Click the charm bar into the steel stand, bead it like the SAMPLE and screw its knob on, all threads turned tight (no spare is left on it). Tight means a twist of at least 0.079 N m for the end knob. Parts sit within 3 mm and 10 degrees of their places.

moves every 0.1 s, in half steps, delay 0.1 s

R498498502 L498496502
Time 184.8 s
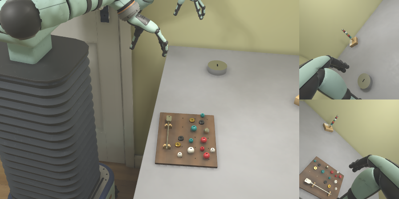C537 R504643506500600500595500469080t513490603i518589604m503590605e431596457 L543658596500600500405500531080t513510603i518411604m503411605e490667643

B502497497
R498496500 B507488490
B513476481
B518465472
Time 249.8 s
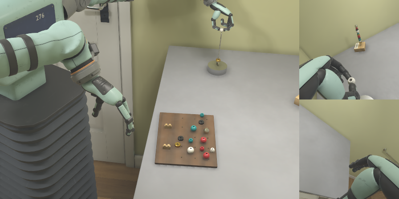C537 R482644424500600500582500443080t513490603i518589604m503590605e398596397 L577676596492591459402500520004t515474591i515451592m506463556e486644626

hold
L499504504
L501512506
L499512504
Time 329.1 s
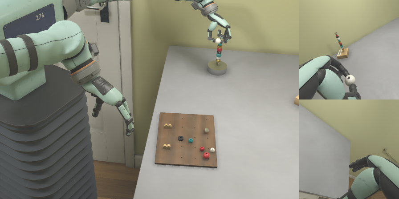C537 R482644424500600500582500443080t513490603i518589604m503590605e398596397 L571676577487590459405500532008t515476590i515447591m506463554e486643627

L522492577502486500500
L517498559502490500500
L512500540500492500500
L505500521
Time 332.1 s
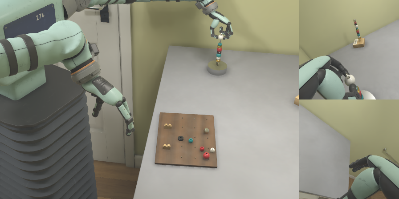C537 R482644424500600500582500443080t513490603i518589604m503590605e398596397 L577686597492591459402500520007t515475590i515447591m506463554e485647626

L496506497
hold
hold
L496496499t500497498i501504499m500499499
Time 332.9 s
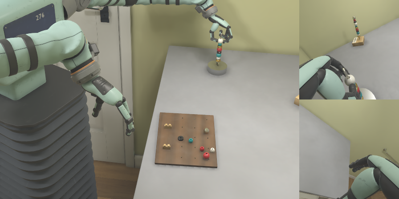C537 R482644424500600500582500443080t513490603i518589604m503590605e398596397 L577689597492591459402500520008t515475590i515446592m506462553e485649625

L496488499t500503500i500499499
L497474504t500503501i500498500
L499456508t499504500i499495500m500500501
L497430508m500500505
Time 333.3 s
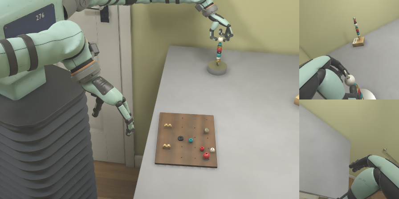C537 R482644424500600500582500443080t513490603i518589604m503590605e398596397 L577686597492591459402500520011t515478590i515445591m506463554e485647626

L492414497
L478430460i500499500m500500505
L464458425m500500504
L458488410502498500500m500500503
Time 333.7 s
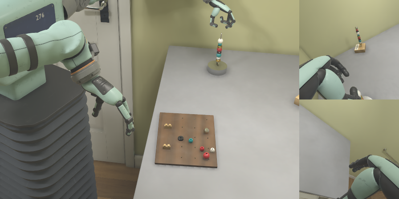C537 R482644424500600500582500443080t513490603i518589604m503590605e398596397 L574670592492591459402500519016t514481590i514440592m506463559e483637630

L457510406504494501500m500500502
L456526408504492501500
L456534410504492499500e507494497
L456538412504492499500e511506492
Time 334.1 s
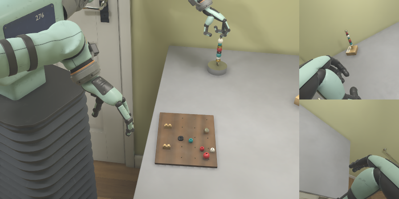C537 R482644423500600500582500443080t513490603i518589604m503590605e398596397 L565674572494592462401499514016t514481590i514440592m506463562e482634631

L455536414504492501500e521516483
L455536414504492501500
L455538414504490499500
L456538412506490499500
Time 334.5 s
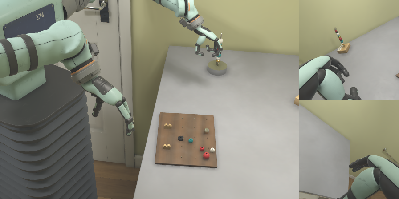C537 R482644424500600500582500443080t513490603i518589604m503590605e398596397 L556684553497594466400499508016t514481590i514440592m506463562e488640626

L458538412506490501500
L457536414504490501500
L455536414504492499500
L457536414506492499500
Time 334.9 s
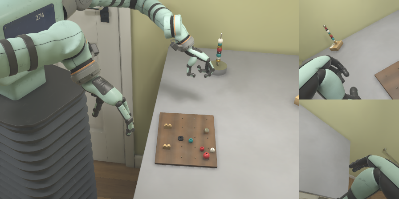C537 R482644423500600500582500443080t513490603i518589604m503590605e398596397 L548692536499595470400499501016t514481590i514440592m506463562e493651617

L458538412506492501500
L456538412506492501500
L456536412506490499500
L457536414506490499500
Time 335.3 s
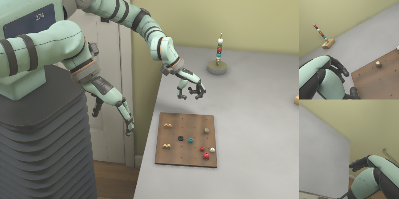C537 R482644423500600500582500443080t513490603i518589604m503590605e398596397 L538702514501597475400499493016t514481590i514440592m506463562e497671593

L459536418506492499500
L466530434504494499500
L473520453502496500500
L486508475
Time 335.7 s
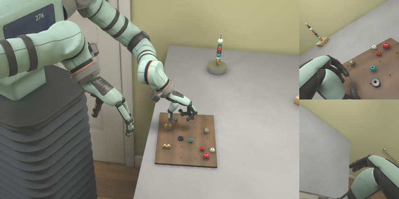C537 R482644423500600500582500443080t513490603i518589604m503590605e398596397 L530710497503598479401500487016t514481590i514440592m506463562e494680576

L495502495500498500500
L498498502
hold
hold
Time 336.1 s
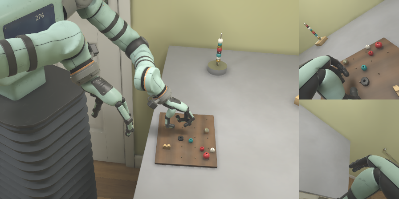C537 R482644423500600500582500443080t513490603i518589604m503590605e398596397 L529711495503598480401500486016t514481590i514440592m506463562e494680574

hold
L500498502
L501498504
hold
hold
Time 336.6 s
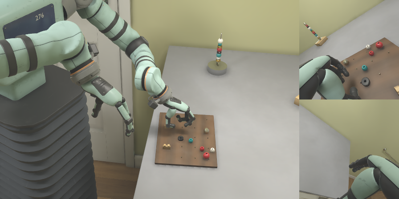C537 R482644423500600500582500443080t513490603i518589604m503590605e398596397 L529711496503598480401500486016t514481590i514440592m506463562e494680575

hold
L500506490
L501518480
L502524478
L501526482e507496485
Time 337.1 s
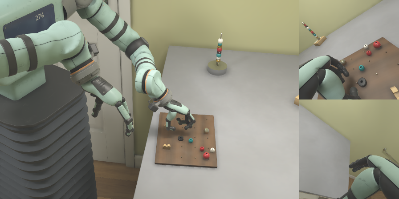C537 R482644423500600500582500443080t513490603i518589604m503590605e398596397 L530714493503598480401500486016t514481590i514440592m506463562e494681571

L500524490
L501520496
hold
L498500502
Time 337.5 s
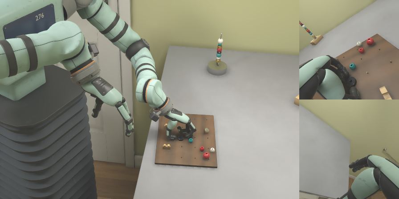C537 R482644423500600500582500443080t513490603i518589604m503590605e398596397 L530720490503598480401500486016t514481590i514440592m506463562e495680570

hold
hold
Lt500495500i500505500
L500500502
L500502502
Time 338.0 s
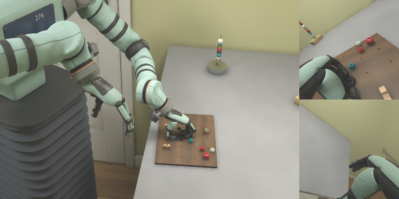C537 R481644423500600500582500443080t513490603i518589604m503590605e398596397 L530720490503598479401500486013t514479590i514442591m506463562e494680570

Li500504501
L500500502t500498501i500504501
Lt500498501i500504501
Lt500500501
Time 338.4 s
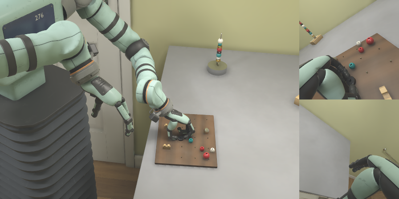C537 R481644423500600500582500443080t513490603i518589604m503590605e398596397 L530720490503598479401500486008t514476590i515448592m506463562e495680570

Lt500499499i500502499
Lt501497499i501503498m500500498
L498500502m500500497
Lt500496499i501505498
Lm500500497
L498500500
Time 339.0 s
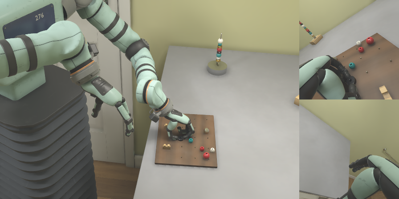C537 R481644423500600500582500443080t513490603i518589604m503590605e398596397 L530720490503598479401500486006t515475590i515449591m506463559e494680570

hold
Lm500500497
hold
hold
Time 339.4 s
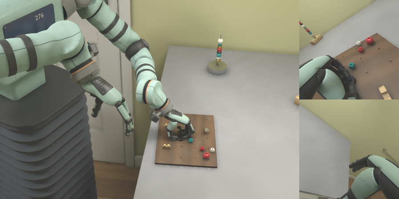C537 R481644423500600500582500443080t513490603i518589604m503590605e398596397 L530720490503598479401500486006t514475590i515448591m506463555e494680570

Lm500500498
hold
hold
Lm500499499
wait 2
L500492502
L500486502
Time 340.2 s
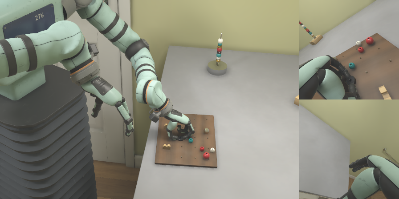C537 R481644423500600500582500443080t513490603i518589604m503590605e398596397 L530720490503598479401500486007t514475590i515448591m506462553e494680570

L500478502i501504499
L499470506t500499499i500502499m500500501
L508460528500504498500m500500502
L522452552500506498500m500501503
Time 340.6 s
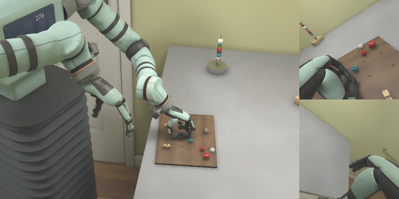C537 R482644423500600500582500443080t513490603i518589604m503590605e398596397 L530715491503598479401500486007t514475590i515448592m506462553e495679573

L531456572500506500500e519466570
L535462585500508502500e519456584
L536462589500508500500t501498500i501504499e512450587
L538462589500508500500t501498499
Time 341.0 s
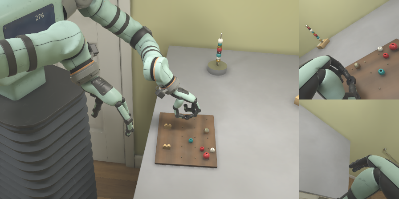C537 R482644423500600500582500443080t513490603i518589604m503590605e398596397 L538706508502598479400500492006t514475590i515448591m506463556e498670591

L539462587500508500500t501497499i501505498m500499499
L537462587502508500500t500496498m500499498
L535462587502508500500
L537464587500506500500m500500498
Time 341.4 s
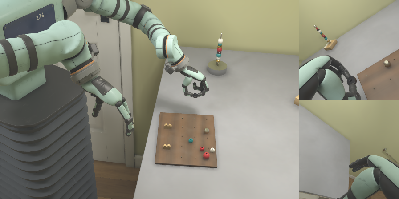C537 R482644423500600500582500443080t513490603i518589604m503590605e398596397 L545699525501598479400500498007t515475590i515449591m506463555e498660605

L538464589500506500500
L536462589500508500500
L537462587500508500500
L537462587502508500500
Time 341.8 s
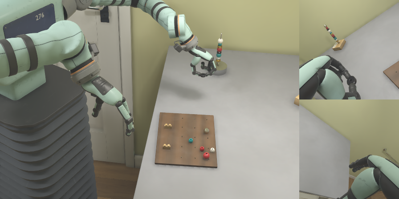C537 R482644424500600500582500443080t513490603i518589604m503590605e398596397 L555690547499598479400500504006t515475590i515448591m506463553e492640622

L535462587502508500500
L535462585500506500500
L537462585500506500500
L537462587500508500500e483470516
